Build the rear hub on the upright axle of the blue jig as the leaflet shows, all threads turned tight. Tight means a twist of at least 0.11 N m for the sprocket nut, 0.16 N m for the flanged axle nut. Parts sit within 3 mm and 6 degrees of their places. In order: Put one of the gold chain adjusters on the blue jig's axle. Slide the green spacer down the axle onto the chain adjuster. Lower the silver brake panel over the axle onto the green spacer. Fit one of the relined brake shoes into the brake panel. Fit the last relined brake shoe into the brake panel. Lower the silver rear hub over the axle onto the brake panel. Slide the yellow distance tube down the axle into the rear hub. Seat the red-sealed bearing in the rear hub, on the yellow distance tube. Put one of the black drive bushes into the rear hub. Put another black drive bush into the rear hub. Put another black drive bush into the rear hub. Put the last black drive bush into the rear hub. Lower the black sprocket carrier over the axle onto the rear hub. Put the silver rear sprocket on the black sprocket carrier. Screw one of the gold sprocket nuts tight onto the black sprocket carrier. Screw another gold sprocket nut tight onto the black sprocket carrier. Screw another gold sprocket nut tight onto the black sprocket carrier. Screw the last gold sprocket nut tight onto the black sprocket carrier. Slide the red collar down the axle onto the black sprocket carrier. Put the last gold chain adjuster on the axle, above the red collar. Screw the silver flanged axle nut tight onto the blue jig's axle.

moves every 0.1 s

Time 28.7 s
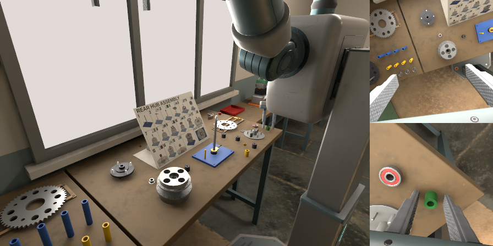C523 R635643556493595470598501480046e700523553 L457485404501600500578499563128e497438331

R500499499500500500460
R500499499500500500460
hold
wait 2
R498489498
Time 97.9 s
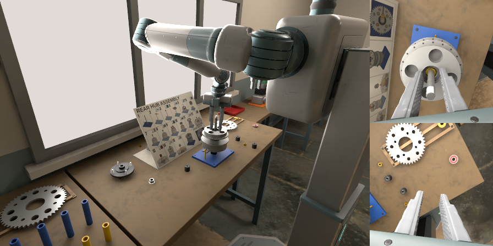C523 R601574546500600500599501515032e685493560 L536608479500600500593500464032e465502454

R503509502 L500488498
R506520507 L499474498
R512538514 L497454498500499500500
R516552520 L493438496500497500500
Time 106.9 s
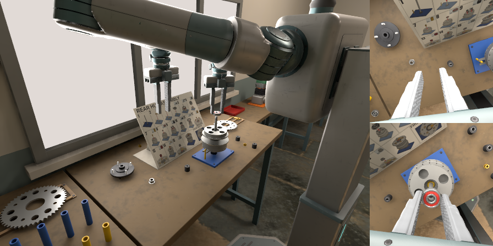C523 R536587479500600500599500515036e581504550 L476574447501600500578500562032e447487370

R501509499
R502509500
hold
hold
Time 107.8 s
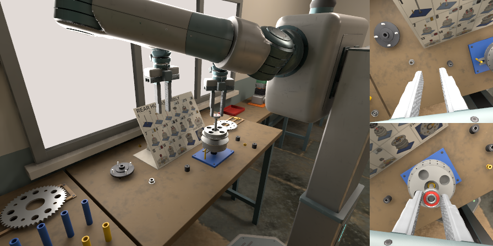C523 R536591479499600500599501515036e580507550 L477573447500600500578500562032e447487370

R502535500
R502538500
R502534500
R502527500
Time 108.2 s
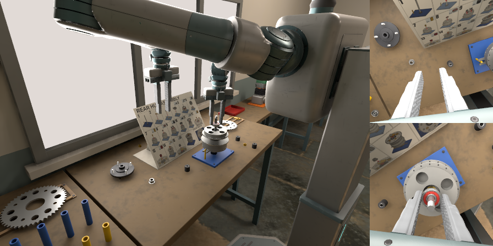C523 R536603479499600499599501515036e580515550 L476574447500600500578500562032e447487370

R502519500
R502514500
R502509500
hold
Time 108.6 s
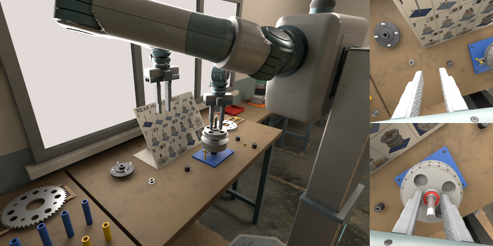C523 R536608479499600500599501515036e580519549 L477573447500600500578500562032e447487370

hold
hold
R502497500500500500510
R502493500e500492501
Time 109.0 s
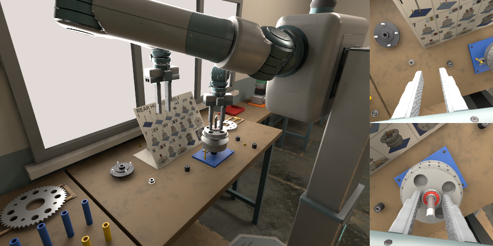C523 R536608479499600500599501515046e580519549 L476574447500600500578500562032e447487370

R502492500
hold
R502496499
hold
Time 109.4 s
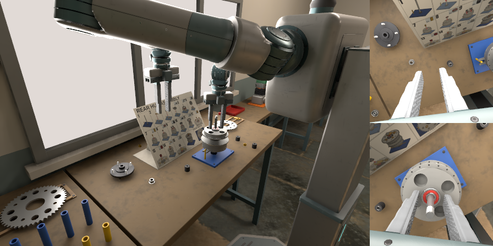C523 R536606479499600500599501515046e580517549 L477573447500600500578500562032e447487370

R501499500500500500474
R501499500
hold
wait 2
R502503500
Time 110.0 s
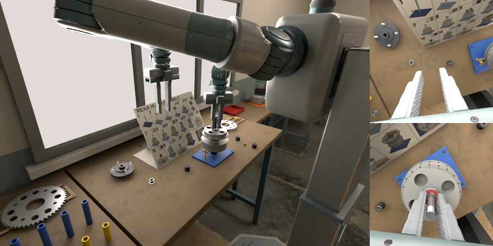C523 R536606479499600500599501515020e579517549 L476573447500600500578500562032e447487370

R501506500
R501509500
R501511500
R501514500
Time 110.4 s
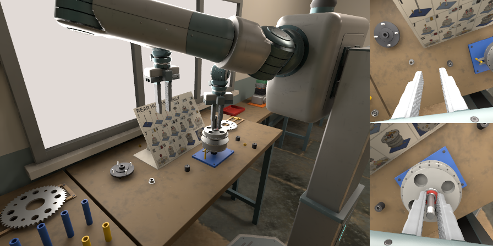C523 R536607479499600500599501515020e579518549 L477573447500600500578500562032e447487370

R501517500
R502517500
R502517500
hold
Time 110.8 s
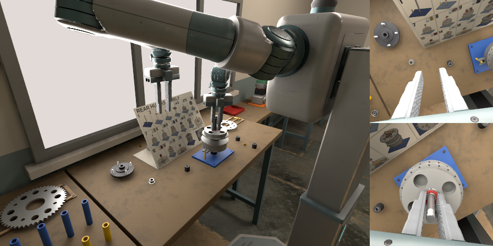C523 R536608479499600500599501515020e579519549 L477573447500600500578500562032e447487370

hold
hold
R501505500
R501495500499500501512
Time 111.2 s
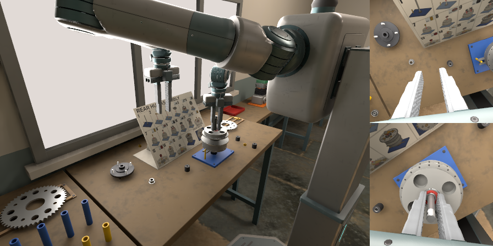C523 R536609479500600500599500515020e579519549 L477574447500600500578500562032e447487370

R501490500
R501485501500500501514
R502480504
R503480512
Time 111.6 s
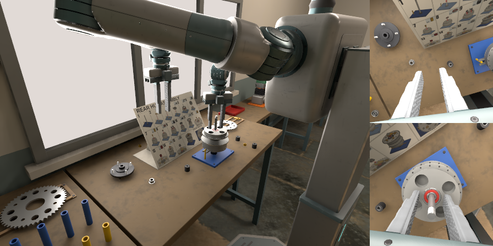C523 R536605480499600500599501515045e580517550 L476573447501600500578500562032e447487370

R502485531
R502494551
R508507567
R518519572e557505531
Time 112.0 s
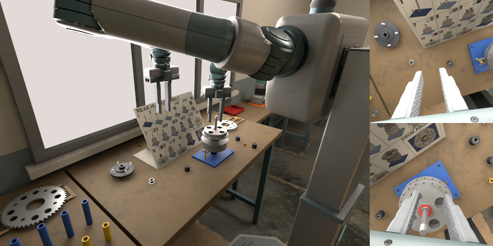C523 R536602493499600500599501515045e590514556 L476573447500600500578500562032e447487370

R528530570e559511528
R536538565e561517525
R540544559e560520521
R542547555
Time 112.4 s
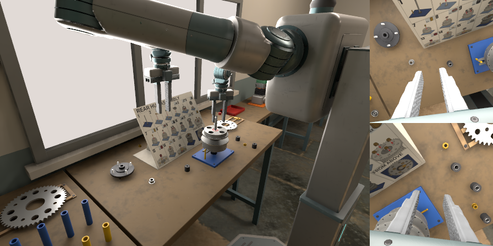C523 R546614515499600499599501515045e610518565 L477573447500600500578500562032e447487369

R537547546
R530546536
R519537521
R511528511
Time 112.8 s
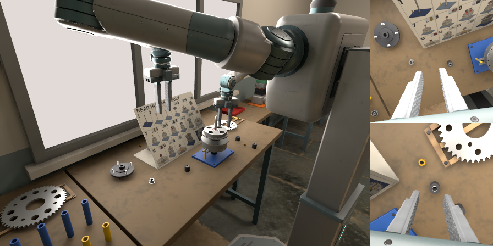C523 R557629528499600499599501515045e624526568 L477573447500600500578500562032e447487369

R504515503
hold
hold
hold
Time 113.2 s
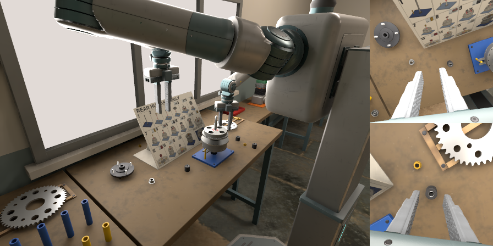C523 R558633529499600500599501515045e625528567 L477573447500600500578500562032e447487370

hold
hold
hold
R500499500
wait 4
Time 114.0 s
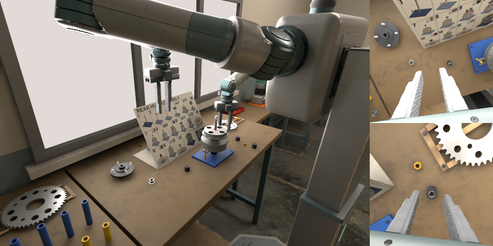C523 R557633529499600500599501515045e624528567 L477573447500600500578500562032e447487370

R501508499
R501516499
R502522499
R502520499
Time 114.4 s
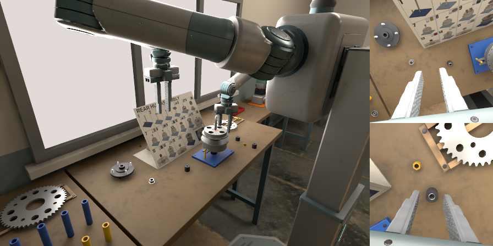C523 R557638529499600500599501515045e624531567 L477573447500600500578500562032e447487370

R502514500
hold
R501502500
hold
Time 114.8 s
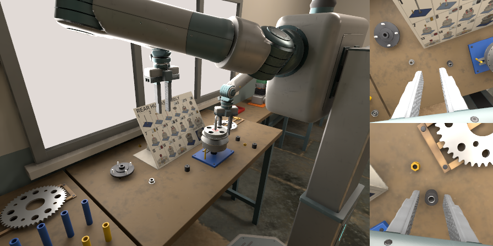C523 R558640529499600500599501515045e624534566 L477573447500600500578500562032e447487370

R501499500500500500460
R501499500500500500460
R501499500500500500467
hold
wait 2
